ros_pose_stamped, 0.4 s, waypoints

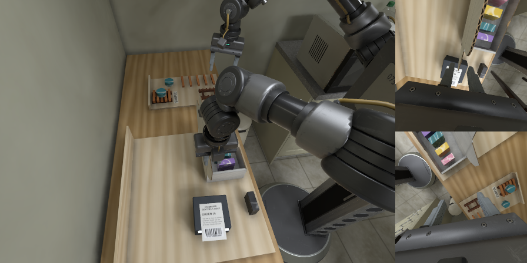R 595 -231 1227, 8 7 -99, 99 -8 8, 73. L 611 128 1147, 1 -3 -100, -97 -23 0, 30. Base. Camera 634 435 1680, 5 -61 -79, -100 -9 1
right_pose: {position: {x: 0.5951, y: -0.2312, z: 1.2271}, orientation: {x: 0.734, y: 0.677, z: 0.052, w: 0.003}}
right_gripper: {position: 0.0731}
left_pose: {position: {x: 0.6108, y: 0.1283, z: 1.1474}, orientation: {x: 0.784, y: -0.621, z: 0.012, w: 0.011}}
left_gripper: {position: 0.0305}
base: {forward: 0.0000, left: 0.0000, turn_left: 0.000}

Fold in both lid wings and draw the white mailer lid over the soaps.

right_pose: {position: {x: 0.6079, y: -0.2157, z: 1.2105}, orientation: {x: 0.441, y: 0.895, z: 0.060, w: 0.028}}
right_gripper: {position: 0.0521}
left_pose: {position: {x: 0.6100, y: 0.1284, z: 1.1476}, orientation: {x: 0.784, y: -0.621, z: 0.013, w: 0.007}}
base: {forward: -0.0001, left: 0.0000, turn_left: 0.000}
